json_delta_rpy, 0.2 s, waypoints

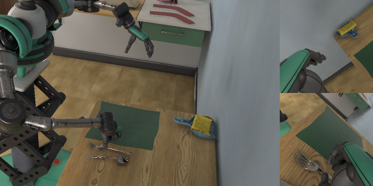R 457 -193 28, 0 0 -100, -5 100 0, 12, tips 17 27 106, 17 66 108, 6 43 74, -10 40 66, -21 39 59. L 484 239 265, 0 0 -100, -100 0 0, 96, tips 15 12 123, 21 -106 124, 4 -106 125, -13 -107 122, -28 -104 102. Base. Camera 720 -1287 993, -11 84 -53, 98 19 9

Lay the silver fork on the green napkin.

{"right": {"position": {"x": 0.2, "y": 0.0, "z": -3.4}, "grip": 0.04, "thumb": {"thumb_x": 1.0, "thumb_y": 9.0, "thumb_z": -3.0}, "index": {"index_x": 1.0, "index_y": -8.0, "index_z": -3.0}, "middle": {"middle_x": 0.0, "middle_y": 0.0, "middle_z": -2.0}, "ring": {"ring_x": 0.0, "ring_y": 1.0, "ring_z": -2.0}, "little": {"little_x": 0.0, "little_y": 0.0, "little_z": -1.0}}, "left": {"position": {"x": 0.0, "y": -0.3, "z": 0.0}}}
